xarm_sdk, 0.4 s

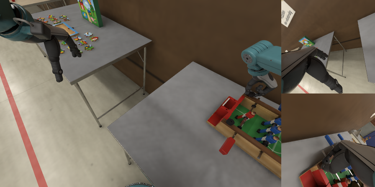R 574 -482 100, 1 0 -100, -35 -94 -1, 10, tips 15 30 124, 15 64 125, 7 45 62. L 448 245 319, -3 0 -100, -100 0 3, 96, tips 15 12 123, 21 -106 124, 4 -106 125. Base. Camera 161 6 556, 63 5 -77, 8 -100 0
right.set_servo_cartesian([574.4, -481.9, 99.7, -179.6, -0.5, -20.4])
right.set_gripper_position(88)
right.move_thumb(15.1, 29.6, 124.3)
right.move_index(15.4, 63.9, 125.1)
right.move_middle(6.8, 45.1, 62.5)
left.set_servo_cartesian([448.1, 244.6, 318.7, 178.6, 0.0, -90.0])
left.set_gripper_position(850)
left.move_thumb(15.2, 12.0, 123.1)
left.move_index(21.2, -105.7, 124.2)
left.move_middle(4.1, -106.2, 125.3)
base.move(0.0, 0.0, 0.0)

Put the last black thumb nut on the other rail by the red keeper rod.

right.set_servo_cartesian([573.3, -481.9, 99.7, -179.8, -0.1, -21.4])
right.set_gripper_position(75)
right.move_thumb(15.8, 29.4, 124.4)
left.set_servo_cartesian([447.6, 244.5, 318.7, 178.5, 0.0, -90.0])
base.move(-0.1, 0.0, 0.0)
